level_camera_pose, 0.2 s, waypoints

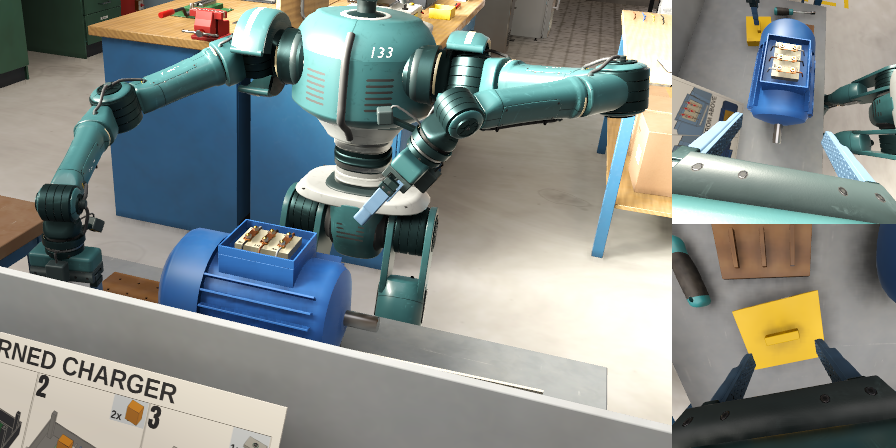R -430 748 1141, -1 100 0, 99 1 -12, 83. L 93 510 1133, -53 83 18, 39 5 92, 110. Base. Camera 850, 2 44 90, 100 -5 0
R393687535499600500599501488083 L523628533447583518539505592110 B500500500

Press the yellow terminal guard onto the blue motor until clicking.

R393689535499600500599501488083 L523628534446582518531499595110
